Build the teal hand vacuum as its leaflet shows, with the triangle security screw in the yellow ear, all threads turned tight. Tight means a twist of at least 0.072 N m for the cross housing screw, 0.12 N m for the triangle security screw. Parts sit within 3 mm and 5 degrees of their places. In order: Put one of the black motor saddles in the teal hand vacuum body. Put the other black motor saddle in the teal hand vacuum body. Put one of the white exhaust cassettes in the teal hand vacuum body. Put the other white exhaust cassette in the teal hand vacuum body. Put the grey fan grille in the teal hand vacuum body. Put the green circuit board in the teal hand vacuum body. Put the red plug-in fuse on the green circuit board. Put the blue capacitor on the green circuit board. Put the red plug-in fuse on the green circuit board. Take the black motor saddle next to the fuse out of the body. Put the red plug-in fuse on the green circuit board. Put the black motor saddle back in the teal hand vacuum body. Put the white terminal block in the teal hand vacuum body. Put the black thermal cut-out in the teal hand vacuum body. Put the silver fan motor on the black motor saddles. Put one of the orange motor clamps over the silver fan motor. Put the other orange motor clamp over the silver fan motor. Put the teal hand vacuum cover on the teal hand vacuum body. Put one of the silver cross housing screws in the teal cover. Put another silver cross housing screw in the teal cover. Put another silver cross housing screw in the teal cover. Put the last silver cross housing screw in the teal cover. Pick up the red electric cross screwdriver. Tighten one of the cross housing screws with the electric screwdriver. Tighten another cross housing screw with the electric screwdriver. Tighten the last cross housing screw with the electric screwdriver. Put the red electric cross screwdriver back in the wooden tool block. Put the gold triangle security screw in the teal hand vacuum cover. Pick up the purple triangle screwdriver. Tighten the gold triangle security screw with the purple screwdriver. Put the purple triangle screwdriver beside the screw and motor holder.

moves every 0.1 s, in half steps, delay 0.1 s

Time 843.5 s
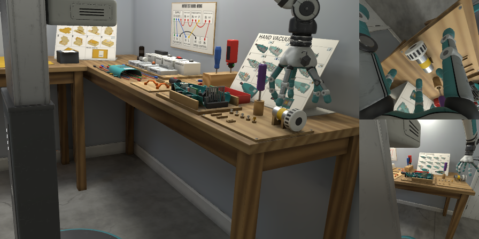C516 R586558522500600500451500587132t500381627i582473650m531541646r470542646l437479651e500443539

Rt500534520i530490479l449484478
Rt500535517
Rt500527509
Rt500517502
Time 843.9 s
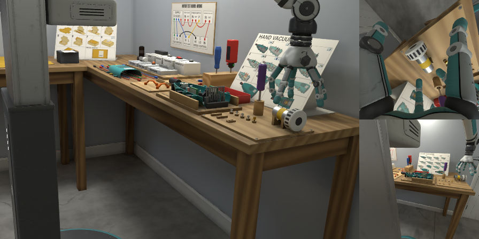C516 R586558522499600500451500587111t500413645i605466636m530542646r470542646l393466635e500443539

Rt500513501
Rt500512500
Rt500511500
Rt500511500
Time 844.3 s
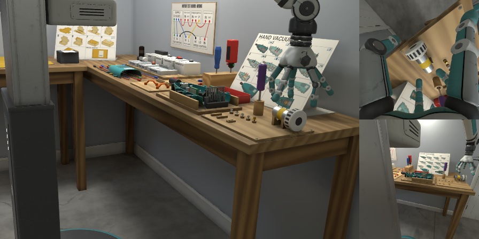C516 R586558522500600500451500587099t500430647i608465634m530542646r470542646l387464629e500443539

Rt500511500
Rt500511500
Rt500487500i501500499m500499500l500500499
Rt500481499i490503508l511503509
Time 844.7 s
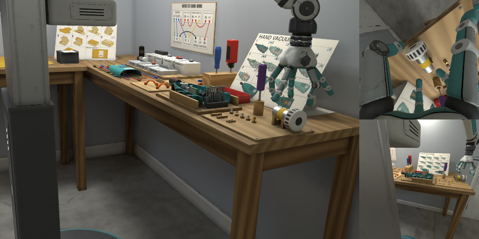C516 R586558522500600500451500587091t500443647i608465633m530542646r470542646l387464629e500443539

Rt500468493l517505513
Rt500470491i481506512l520506514
Rt500476492i484505509l521507512
Rt500485495i488504506l521507510
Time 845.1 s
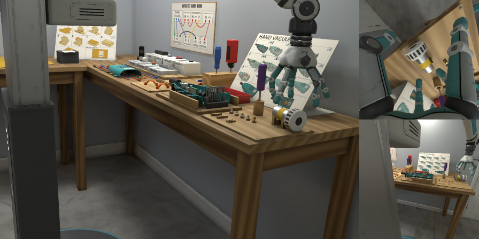C516 R586558522500600500451500587114t500408640i593470644m531541646r470542646l404469642e500443539

Rt500489496i497501501l520507508
Rt500490496i503499498l517506505
Rt500491496l513504503
Rt500491495i506498497l509503501
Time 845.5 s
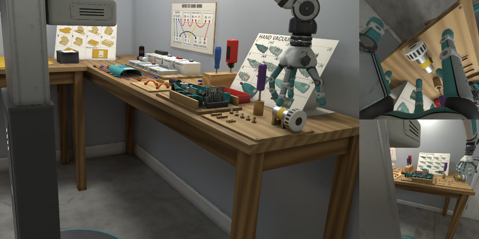C516 R586558522500600500451500587124t500392635i581474650m531541646r470542646l426476651e500443539

Rt500491494l508503500
Rt500492494l508502500
Rt500492494l508502499
Rt500492494l507502499
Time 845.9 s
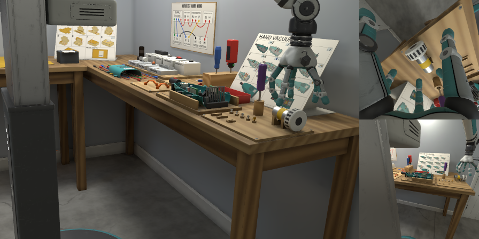C516 R586558522500600500451500587130t500384630i582473650m531541646r470542646l437479651e500443539

Rt500493494l507502499
Rl507503498
Rt500501500l507502498
Rt500505502l507502498
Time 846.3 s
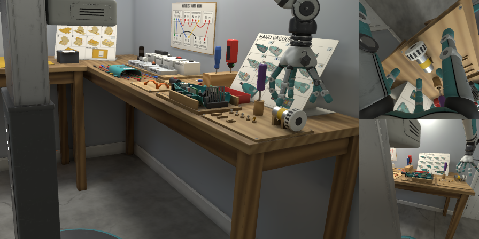C516 R586558522500600500451500587135t500377624i582473650m531541646r470542646l445482650e500443539

Rt500533521i529491481m500501500l466489495
Rt500537521i531490479l439480480
Rt500535516
Rt500521505
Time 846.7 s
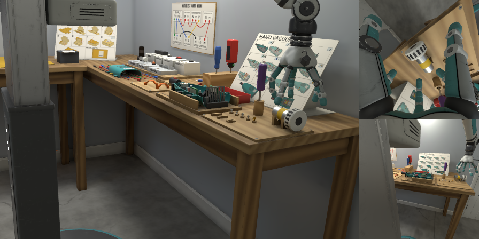C516 R586558522500600500451500587114t500408644i604466637m530542646r470542646l409470643e500443539

Rt500514501
Rt500512500l496499497
Rt500512500
Rt500511500
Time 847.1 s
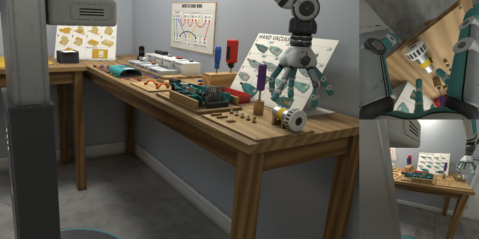C516 R586558522500600500451500587101t500427646i611464631m530542646r470542646l387463629e500443539

Rt500511500
Rt500511500
Rt500512500
Rt500490502i503499497m500499500l503501502
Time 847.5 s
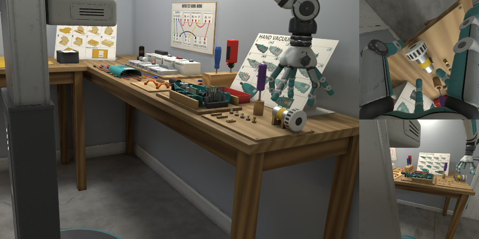C516 R586558522500600500451500587092t500441646i611464631m530542646r470542646l387463629e500443539

Rt500478499i491503507l515505512
Rt500464492i489504509l517506513
Rt500467490i480506514l520507513
Rt500476491i483506511l521507511
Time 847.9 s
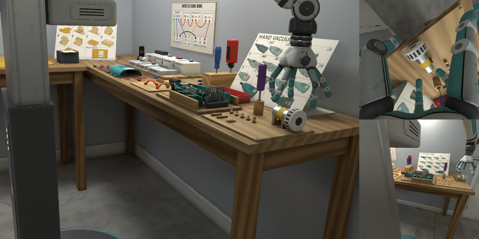C516 R586558522500600500451500587108t500417644i601467639m531541646r470542646l400468639e500443539

Rt500486495l522507510
Rt500489496l521507508
Rt500491496i497501501l517505505
Rt500491496
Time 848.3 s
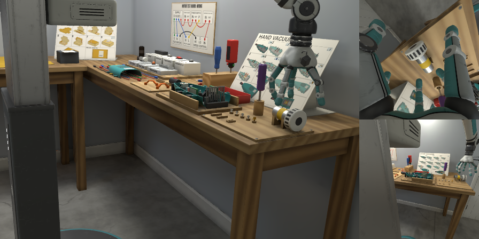C516 R586558522500600500451500587123t500395636i587472648m531541646r470542646l424476651e500443539

Rt500491494i497501501l508502500
Rt500491493i494502502l507502500
Rt500493494i492502502l506502499
Rl507502499
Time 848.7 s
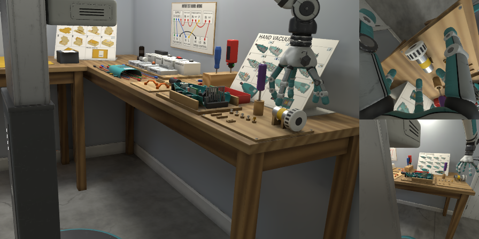C516 R586558522500600500451500587130t500384629i582474650m531541646r470542646l435479652e500443539

Ri493502501l507502499
Ri493502501l507503499
Ri492503501l507503498
Ri492503500l507502498
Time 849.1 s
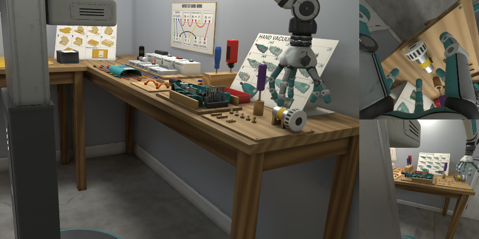C516 R586558522500600500451500587132t500381627i573476651m531541646r470542646l443481650e500443539

Ri492503500l507502498
Ri493502500l507502497
Ri492502499l505502498
Ri493502499
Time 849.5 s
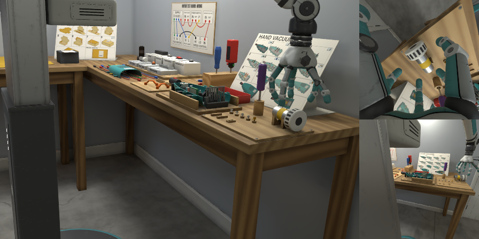C516 R586558522500600500451500587132t500381627i563479651m531541646r470542646l452484647e500443539

Ri493502499
Ri493502498
R497504501i493502498
R497522501501504498500i494502498
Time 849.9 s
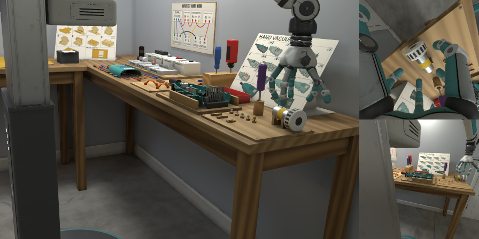C516 R586559522500600500451500587132t500381627i554482650m531541646r470542646l453485647e500444539

R496540500501508498500i494502497
R497548498500508500500
R498546499
R497536501500502500500
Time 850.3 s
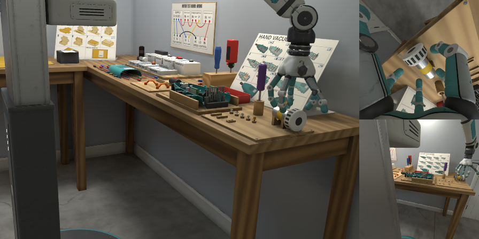C516 R586568522500600500456500590132t500381627i547484647m531541646r470542646l453485647e502451538

R497524501
R497510501
hold
hold
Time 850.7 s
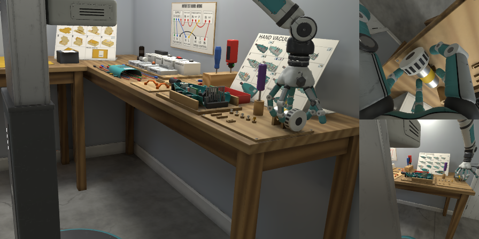C516 R586572522500600500456499590132t500381627i547485646m531541646r470542646l453485647e502454538

Ri494502500m496495500r504495500l506502500
Ri488504500m491489500r509488500l512504500
hold
Rm494492500r506492500
Ri494502500m494493500r507491499l508502499
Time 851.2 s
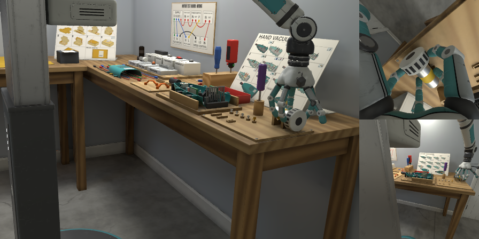C516 R586572522500600500456499590119t500381627i539487647m525533647r475533647l461487647e502454538

Ri491503499m491491499r510490498l511503498
Ri488504498m488490498r513489497l514504496
Ri485506496m486489496r515490495l517505495
Ri482507494m484490494r517491494l519506493
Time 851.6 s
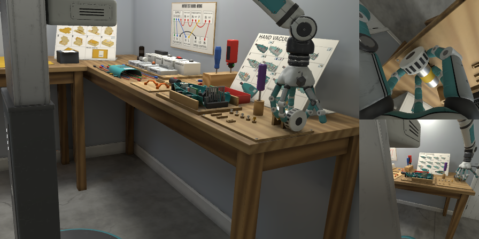C516 R586572522500600500456499590114t500381627i538487648m524529648r476529648l462487648e502453538

Ri481508493m482492493r519493493l520507493
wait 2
R497478501
R497456501
R496434502
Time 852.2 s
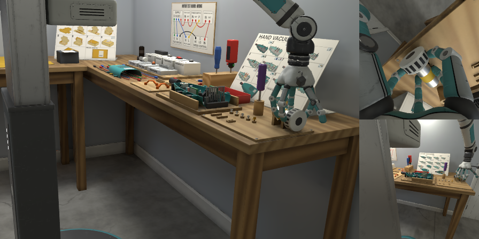C516 R586570522500600500456499590113t500381627i538489648m524529648r476528647l463488648e502450538

R491418506
R482406517
R471400529500498500500
R457406544
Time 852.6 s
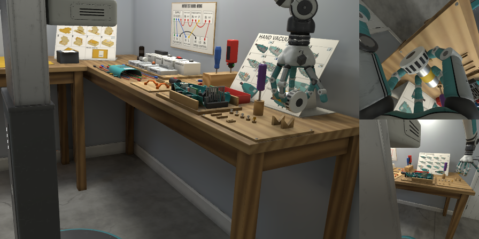C516 R584553524500600500456500590113t500381627i538489648m524529648r476528647l463488648e497433541

R443416559
R431432570500498500500
R423448575
R420464580
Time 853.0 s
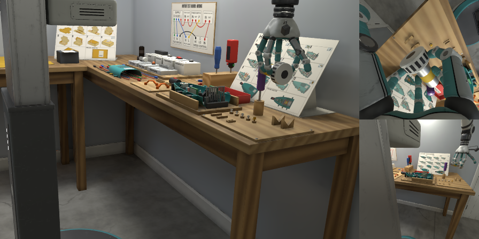C516 R571537537501600500455500589113t500381627i538490648m524529647r476528647l463488648e486413548

R418476583502498501500
R417486585
R417496585501498503500
R418506583
